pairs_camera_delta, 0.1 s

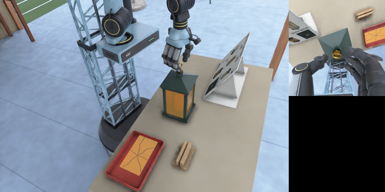R 166 -163 1007, 10 72 68, -76 50 -42, 52, tips 0 -38 176, 30 37 178, 0 37 178, -30 37 178. Camera 927, -10 -73 -68

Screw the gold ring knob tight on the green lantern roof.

position x=-8 y=-38 z=-32 rotation rx=-0.4 ry=-2.5 rz=-2.4 grip=+18 thumb thumb_x=+0 thumb_y=-9 thumb_z=+0 index index_x=+0 index_y=+9 index_z=+0 middle middle_x=+0 middle_y=+9 middle_z=+0 ring ring_x=+0 ring_y=+9 ring_z=+0
